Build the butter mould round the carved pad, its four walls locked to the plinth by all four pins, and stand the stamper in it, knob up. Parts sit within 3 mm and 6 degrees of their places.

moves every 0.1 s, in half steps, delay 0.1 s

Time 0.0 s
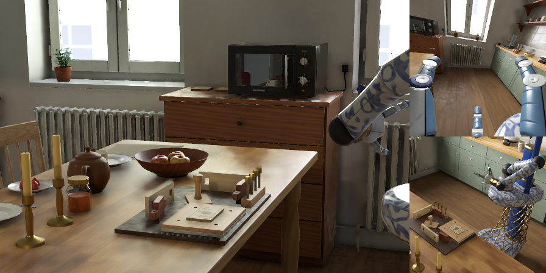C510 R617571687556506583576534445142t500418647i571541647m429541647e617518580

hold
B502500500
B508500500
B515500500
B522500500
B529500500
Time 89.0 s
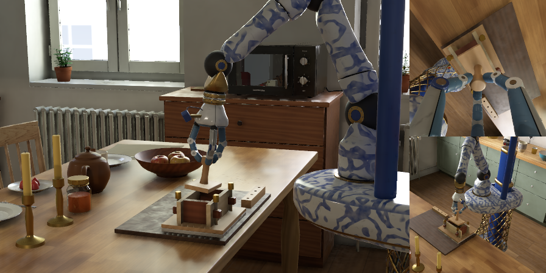C510 R501595685487599497481500598023t500481646i517510645m482510646e575487699

R500512500
R502506503
R504502502
R504500502i483490490
R504500502
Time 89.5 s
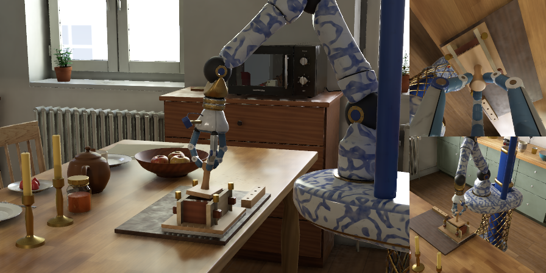C510 R502599685488599497479500598023t500481646i517510645m482510646e573488701

hold
R503500500
R497508500502500496500
R493516498503500490500
R488522497503500488500
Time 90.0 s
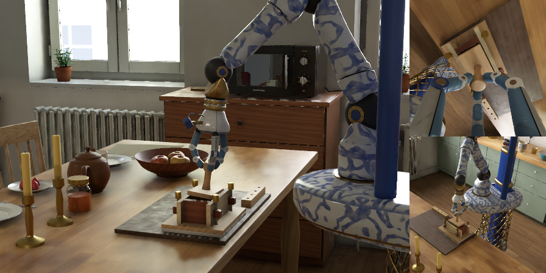C510 R502600685489599498479500598023t500481646i517510645m482510646e572489701

R488524497505500486500
R492528499503500490500
R496530498501500494500
R496530498
R497528500502500499500
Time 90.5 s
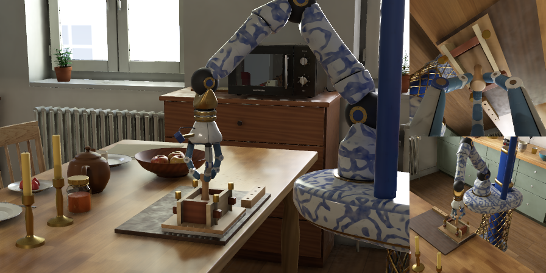C510 R499608685500600500479500598023t500481646i517509645m482510646e561496703

R500518500
R500508500i483490491m520489488
R502506499
R500506500
R500504500
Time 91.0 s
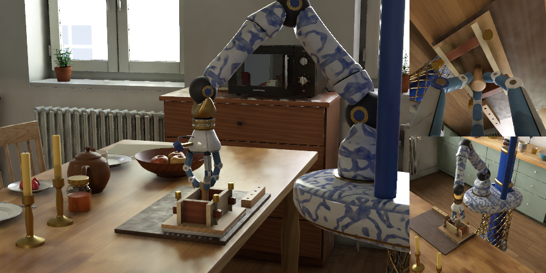C510 R499612685500600501479499598023t500481646i517509646m482510646e559497703

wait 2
Rt500511495i487493493m515491492
Rt500504499i495497498m505497498
Rt500499500i501500500m499500500
Rt500499500i501500500m499501500
Rt500498500i501501500m499501500
Rt500498500i502501500m499501500
Rt500494500i505503500m495503500
Rt500492500i507505500m493504500
Rt500493500m495503500
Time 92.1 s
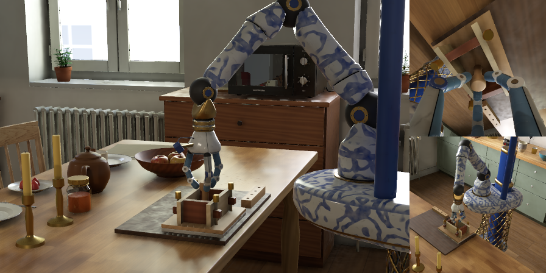C510 R499612685500600501479499598031t500477646i520511646m479512646e558497703

Rm497502500
R501494502t500498500
R504464499500500503500
R510434500500500507500
R524420499501502519500
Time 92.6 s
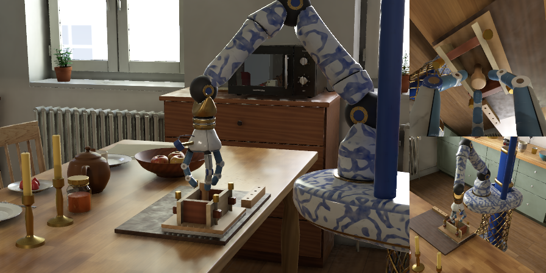C510 R500607685498600501479499598044t500470646i526515646m474515646e564493702

R538420497501500529500
R545424497501500532500
R549432496499500533500
R549438496500500534500
R544442500502500533500
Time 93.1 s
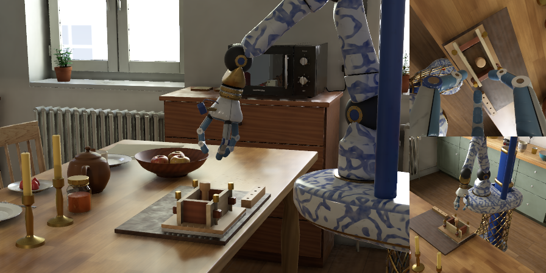C510 R510587684470596502481492598045t500470646i526515646m474515646e599479675

R524462499503500520500
R506486501500500507500
hold
hold
hold
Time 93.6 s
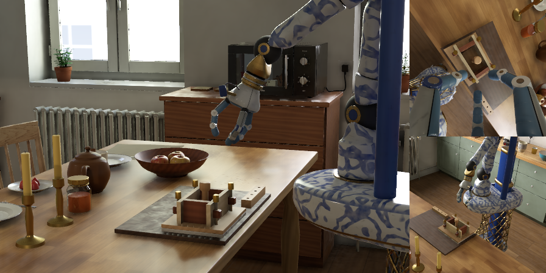C510 R515580684458591504483488598045t500470646i526515646m474515646e608480665

hold
hold
hold
hold
hold
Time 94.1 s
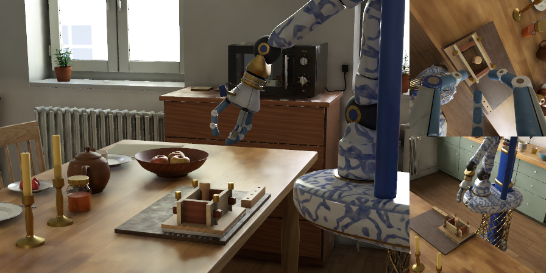C510 R515580684458591504483488598045t500470646i526515646m474515646e608480665

hold
hold
hold
hold
hold
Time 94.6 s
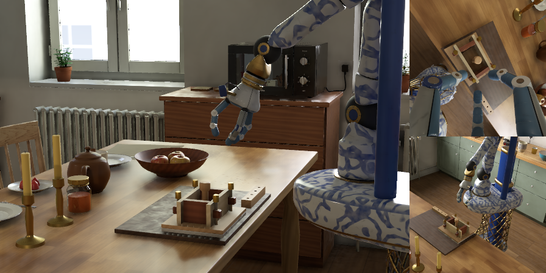C510 R515580684458591504483488598045t500470646i526515646m474515646e608480665

done
